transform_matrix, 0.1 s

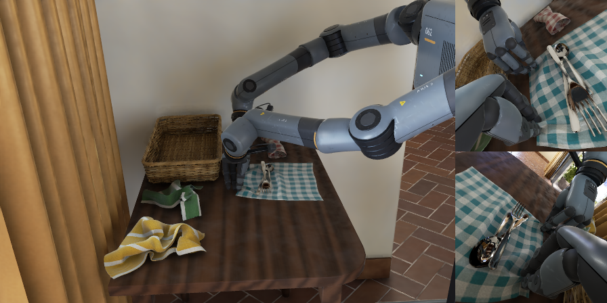R 579 -260 25, 1 1 -100, 18 98 1, 0, tips 16 38 124, 24 49 124, 6 50 125, -13 48 121. L 606 -125 24, 1 0 -100, -14 99 -1, 0, tips 15 -40 124, 24 -52 125, 6 -47 124, -13 -47 121. Base. Camera 646 1064 648, -1 -92 -40, -100 3 -4
right matrix: -0.983 0.184 0.009 0.579 0.184 0.983 0.010 -0.260 -0.007 0.011 -1.000 0.025; gripper: 0.000; thumb: 0.016 0.038 0.124; index: 0.024 0.049 0.124; middle: 0.006 0.050 0.125; ring: -0.013 0.048 0.121
left matrix: -0.990 -0.138 0.012 0.606 -0.138 0.990 -0.004 -0.125 -0.011 -0.006 -1.000 0.024; gripper: 0.000; thumb: 0.015 -0.040 0.124; index: 0.024 -0.052 0.125; middle: 0.006 -0.047 0.124; ring: -0.013 -0.047 0.121
base: 0.000 0.000 0.000

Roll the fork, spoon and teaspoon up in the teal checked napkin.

right matrix: -0.983 0.184 0.009 0.577 0.184 0.983 0.010 -0.260 -0.007 0.012 -1.000 0.032; thumb: 0.019 0.061 0.116; index: 0.023 0.037 0.120; middle: 0.006 0.043 0.121; ring: -0.013 0.049 0.121
left matrix: -0.990 -0.138 0.012 0.603 -0.138 0.990 -0.004 -0.124 -0.011 -0.006 -1.000 0.031; thumb: 0.019 -0.062 0.115; index: 0.023 -0.036 0.119; middle: 0.006 -0.042 0.122; ring: -0.013 -0.048 0.121
